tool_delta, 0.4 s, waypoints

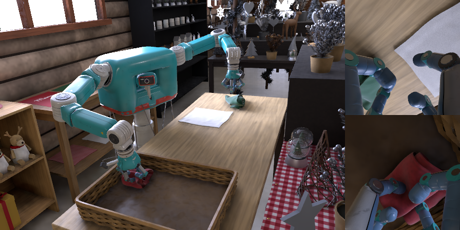R -186 608 927, 9 98 17, 42 -19 89, 14, tips 0 -3 117, 19 0 91, 0 24 124, -19 0 91. L 319 493 1605, 0 100 0, -36 0 -93, 37, tips 0 27 120, 19 0 91, 0 -23 123, -19 0 91. Base. Camera 1445, -2 36 93, 100 7 0

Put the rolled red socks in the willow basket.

R500500500500500500516t500481502i500500500m500499500r500500500 L500500500499501500499t500499500i500500500m500500500r500500500 B500500500
